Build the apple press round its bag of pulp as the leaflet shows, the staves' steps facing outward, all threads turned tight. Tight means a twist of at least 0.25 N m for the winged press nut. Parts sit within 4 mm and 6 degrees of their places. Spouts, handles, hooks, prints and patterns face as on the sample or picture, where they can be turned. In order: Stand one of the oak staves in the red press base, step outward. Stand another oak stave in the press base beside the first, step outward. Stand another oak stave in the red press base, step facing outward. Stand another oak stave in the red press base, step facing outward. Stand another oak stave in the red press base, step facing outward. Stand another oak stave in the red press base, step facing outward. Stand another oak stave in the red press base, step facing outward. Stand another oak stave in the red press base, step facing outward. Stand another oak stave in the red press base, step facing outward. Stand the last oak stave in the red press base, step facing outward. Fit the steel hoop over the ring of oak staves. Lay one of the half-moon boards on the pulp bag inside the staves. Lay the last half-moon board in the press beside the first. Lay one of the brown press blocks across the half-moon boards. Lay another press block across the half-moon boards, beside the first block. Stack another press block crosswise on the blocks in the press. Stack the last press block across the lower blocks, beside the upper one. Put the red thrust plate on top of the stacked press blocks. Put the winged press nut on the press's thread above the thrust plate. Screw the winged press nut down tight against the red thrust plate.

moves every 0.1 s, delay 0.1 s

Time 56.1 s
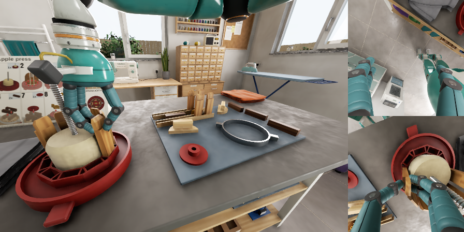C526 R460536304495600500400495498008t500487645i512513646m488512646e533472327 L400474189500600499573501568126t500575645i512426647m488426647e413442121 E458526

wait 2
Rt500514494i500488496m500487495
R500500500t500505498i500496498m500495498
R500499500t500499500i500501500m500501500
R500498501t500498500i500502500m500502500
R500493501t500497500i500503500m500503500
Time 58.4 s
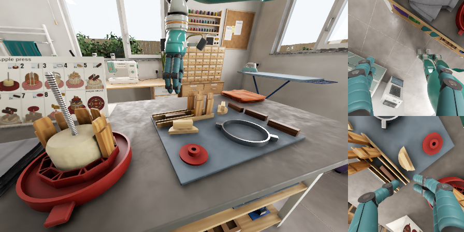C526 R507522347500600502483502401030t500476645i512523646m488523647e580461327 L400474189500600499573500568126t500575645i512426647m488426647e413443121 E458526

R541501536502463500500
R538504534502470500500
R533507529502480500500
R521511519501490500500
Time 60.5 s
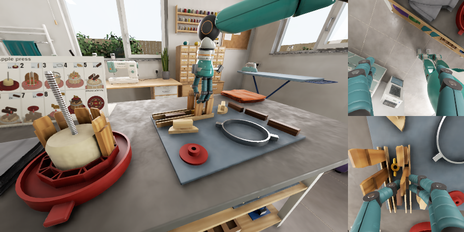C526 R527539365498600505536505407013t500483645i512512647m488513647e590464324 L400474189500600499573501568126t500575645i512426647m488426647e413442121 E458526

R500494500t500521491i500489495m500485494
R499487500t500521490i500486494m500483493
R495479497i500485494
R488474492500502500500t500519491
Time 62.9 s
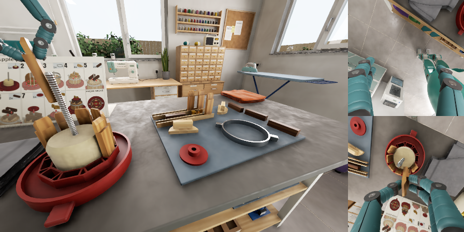C526 R432498303504600503421505439008t500487644i512513646m488512647e501453306 L400474189500600499573501568126t500575645i512426647m488426647e413443121 E458526

R492515478499503501500
R497513492
R500509499500500500500
hold
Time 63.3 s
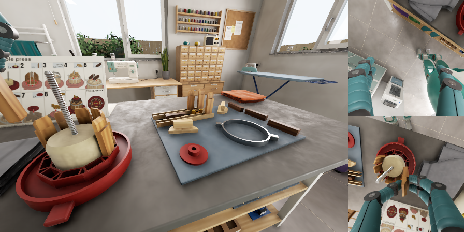C526 R429504295504600503418505443008t500487644i512513646m488512647e499455305 L400474189500600499573501568126t500575645i512426647m488426647e413442121 E458526

R500500500
hold
R500501501
R500505501499499502500t500518492i500485493m500482492
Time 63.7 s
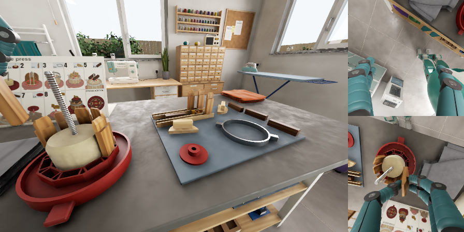C526 R429504295504600503418505443008t500487644i512513646m488512647e499455305 L400474189500600499573501568126t500575645i512426647m488426647e413442121 E458526

R501512501498498503500
R501523502498498503500
R500533502498499503500
R500539501
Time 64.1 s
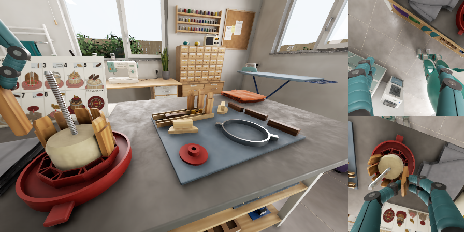C526 R429514295500600500419500441008t500486645i512512646m488511646e502461309 L400474189500600499573501568126t500575645i512426647m488426647e413442121 E458526

R500539500500500501500e502519504
R500532499e501514502
R500523499
R500516500
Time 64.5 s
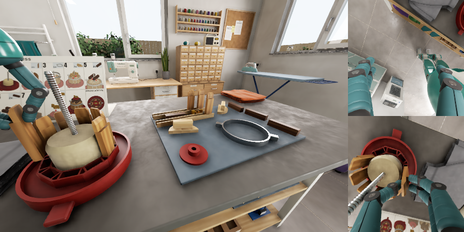C526 R429527295499600500420499441008t500486645i512512646m488511646e503468310 L400474189500600499573501568126t500575645i512426647m488426647e413442121 E458526

R500514500
R500513500
R500512500
R500511500
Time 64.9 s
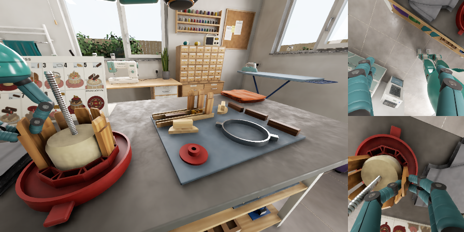C526 R429533295499600500420499441008t500486645i512512646m488511646e502472310 L400474189500600499573501568126t500575645i512426647m488426647e413442121 E458526

R500509500
R500506500
hold
R500500500
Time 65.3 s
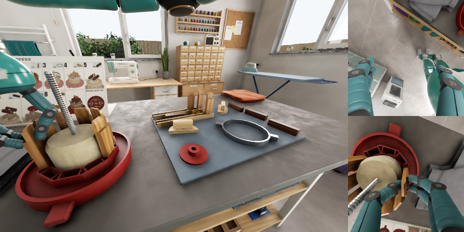C526 R429536295499600500420499441010t500486645i512513646m488512647e503473310 L400474189500600499573501568126t500575645i512426647m488426647e413442121 E458526

hold
Rt500514494i500489495m500487494
Rt500505498i500496498m500495498
R500499500t500499500i500501500m500501500
Rt500498500i500502500m500502500
R500498500t500497500i500503500m500503500
R500494500t500496500i500504500m500504500
R500487500t500491500i500508500m500509500
R500474500t500493501
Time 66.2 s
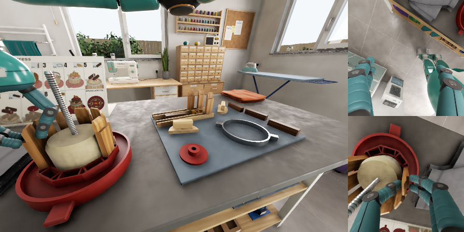C526 R429534295499600500420499441017t500482645i512516646m488516647e503472310 L400474189500600499573501568126t500575645i512426647m488426647e413442121 E458526

R500461500500501500500
R500450500500504500500e499470498
R501443502500508500500t500499500
R506441506500514500500
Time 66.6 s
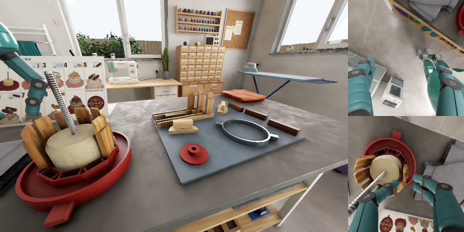C526 R429516295499600501417499444029t500476646i512522646m488523647e503460309 L400474189500600499573501568126t500575645i512426647m488426647e413442121 E458526

R514447512499519500500
R525461523499522500500
R535478533499523500500e534487522
R541496539500524500500
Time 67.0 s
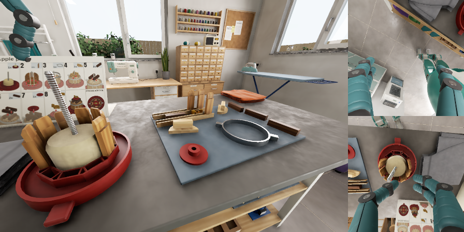C526 R437496303498600500405498470030t500476646i512523646m488523647e512452315 L400474189500600499573500568126t500575645i512426647m488426647e413442121 E458526

R543507540500524500500
R542514540499524500500
R542514540499524501500
R542514539500523500500e546505516
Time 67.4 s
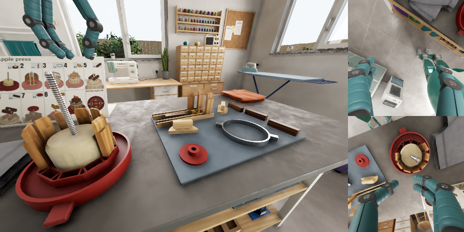C526 R455499320498600500400497506030t500476646i512523646m488523647e532455325 L400474189500600499573500568126t500575645i512426647m488426647e413442121 E458526

R543515540500524500500e545503512
R543515540500524500500
R543515540500524500500
R543515540500524500500
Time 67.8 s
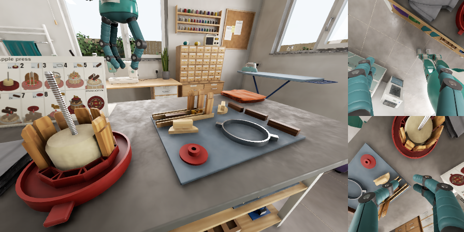C526 R473506337497600501409497540030t500476646i512523646m488523647e551457330 L400474189500600499573500568126t500575645i512426647m488426647e413442121 E458526

R542514540501524500500
R542514540501523501500
R543514540500523501500e532501498
R543514540500524500500e528500497
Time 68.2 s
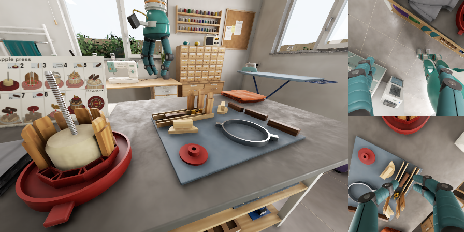C526 R492512354497600503428496570030t500476646i512523646m488523647e566459330 L400474189500600499573500568126t500575645i512426647m488426647e413442121 E458526

R543515539501524500500e524502497
R542516539501522500500e521504497
R541515539501518500500
R537518534500512500500
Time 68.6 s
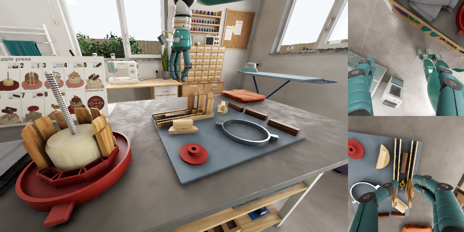C526 R510518371498600504456495590030t500476646i512523646m488523647e575460329 L400474189500600499573501568126t500575645i512426647m488426647e413442121 E458526

R530518528500507500500
R518517516
R507514507501501500500
R501508502
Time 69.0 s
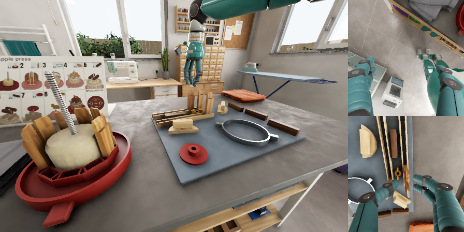C526 R521525381498600504464496593030t500476646i512523646m488523647e577463329 L400474189500600499573501568126t500575645i512426647m488426647e413442121 E458526

hold
hold
hold
R499505500t500506500i500496501m500494500
R499512501
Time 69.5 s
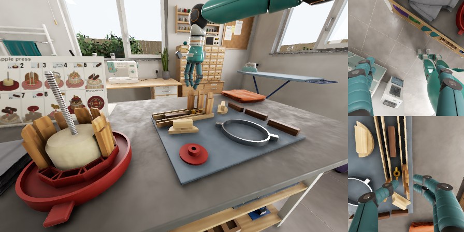C526 R521527382498600505465495593030t500476646i512523646m488523647e577464329 L400474189500600499573501568126t500575645i512426647m488426647e413442121 E458526

R500520501
R500524501t500506500i500494500m500494500
R500521500t500505500i500494500m500494500
R500515500t500505500i500494500m500494500
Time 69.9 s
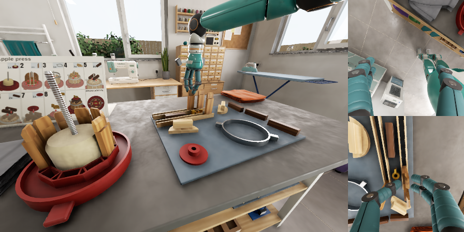C526 R521536382498600505464495593017t500483646i512517647m488516647e576467329 L400474189500600499573501568126t500575645i512426647m488426647e413442121 E458526

R500508500t500505500i500494500m500495500
Rt500504498i500497498m500497498
Rt500512495i500491496m500491496
Rt500519490i500486493m500485493
